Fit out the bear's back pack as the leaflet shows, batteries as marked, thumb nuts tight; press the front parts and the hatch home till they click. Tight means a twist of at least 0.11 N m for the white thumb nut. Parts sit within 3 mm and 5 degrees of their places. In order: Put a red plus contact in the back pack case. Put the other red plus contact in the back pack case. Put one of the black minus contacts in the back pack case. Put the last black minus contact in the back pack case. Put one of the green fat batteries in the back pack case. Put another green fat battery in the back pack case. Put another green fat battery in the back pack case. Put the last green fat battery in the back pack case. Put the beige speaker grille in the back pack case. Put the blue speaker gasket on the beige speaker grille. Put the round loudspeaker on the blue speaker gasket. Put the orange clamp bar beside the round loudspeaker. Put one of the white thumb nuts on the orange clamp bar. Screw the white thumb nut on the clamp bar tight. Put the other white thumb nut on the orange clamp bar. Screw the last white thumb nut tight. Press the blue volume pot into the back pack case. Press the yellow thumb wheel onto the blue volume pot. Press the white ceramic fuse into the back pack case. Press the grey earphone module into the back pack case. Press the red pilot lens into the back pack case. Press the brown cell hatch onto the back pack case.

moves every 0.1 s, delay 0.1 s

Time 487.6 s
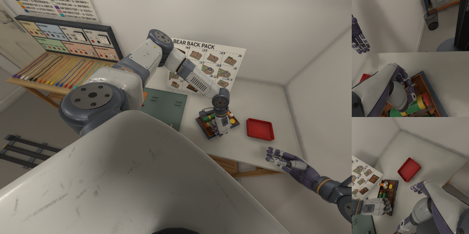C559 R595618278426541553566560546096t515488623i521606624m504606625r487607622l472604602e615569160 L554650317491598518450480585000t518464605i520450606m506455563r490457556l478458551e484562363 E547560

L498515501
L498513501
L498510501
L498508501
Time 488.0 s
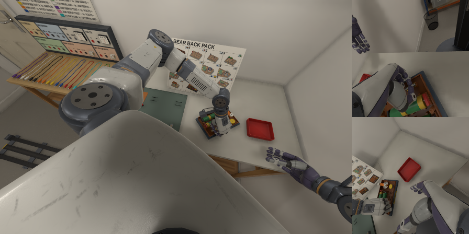C559 R595619278426541553566560546096t515488623i521606624m504606625r487607622l472604602e615569159 L554650317491598518451480585000t518464605i520450606m506455563r490457556l478458551e483562363 E547560

L499505501
L499503500
L499502500
L499502500
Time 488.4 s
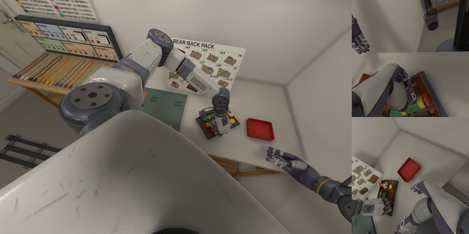C560 R595618278426541553566560546096t515488623i521606624m504606625r487607622l472604602e614569159 L553649316490598518451480585000t518464605i520449607m506455563r490457556l478458551e483562362 E547560

hold
hold
L500500500500500500500
hold
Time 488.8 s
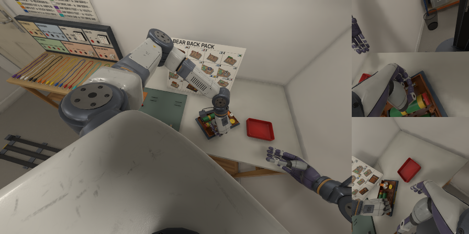C560 R595618278426541553566560546096t515488623i521606624m504606625r487607622l472604602e614569159 L553649316490598518451480585000t518463606i520449607m506455563r490457556l478458551e483562362 E547560

hold
hold
Lt501491496i501508495
L500502500t500498499i500502499
L499503500501500501500t500502500i500498500
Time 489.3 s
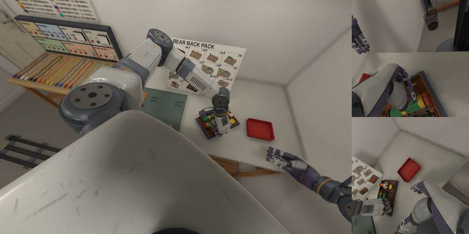C560 R595618278426541553566560546096t515488623i521606624m504606625r487607622l472604602e614569159 L553649316490598518451480585000t518463606i520448608m506455563r490457556l478458551e482562362 E547560

L499503500t500504500i499496500
hold
hold
Li499497501
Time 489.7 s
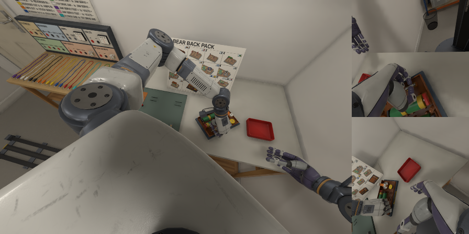C560 R595619278426541553566560546096t515488623i521606624m504606625r487607622l472604602e614569159 L553649316490598518451479584000t518466605i520447607m506455563r490457556l478458551e483562362 E547560

hold
L499500501t500502501i499497502
L500496500t500503501
L501489499
L501478498t500499500i500497500m500501502r500501502l500501501
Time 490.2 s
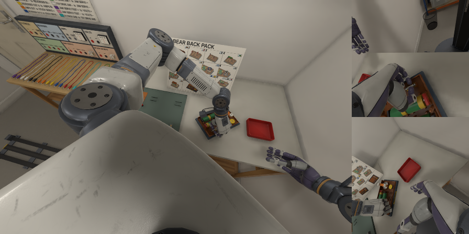C560 R595619278426541553566560546096t515488623i521606624m504606625r487607622l472604602e614569159 L553649316489598519451478584003t518467606i519444608m506455563r490457556l478458551e483561362 E547560

L501471498t500497500i500498499m500501506r500502504
L500471499t500497500r500503505l501502505
L500477500m500500506r500501506l501501504
L500487501i499500500m500500505
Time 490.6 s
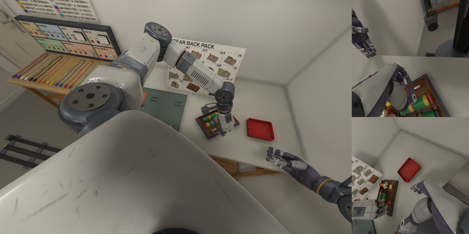C560 R595618278426541553566560546096t515488623i521606624m504606625r487607622l472604602e614569159 L553639315490598519451479584002t518466606i519441608m506457568r490459560l478460553e481557363 E547560

Lm500500504r500499503l500500502
L500500500r500500502
Lr500500502l500500502
Lm500500501
Ll500500502
